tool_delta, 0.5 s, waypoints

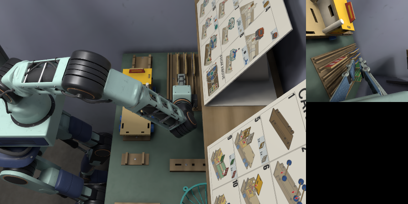R 42 906 723, 4 41 91, 2 -91 41, 15. Base. Camera 1024, -6 82 57, 100 7 0

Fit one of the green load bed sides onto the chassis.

R446504539495502579500 B500500500
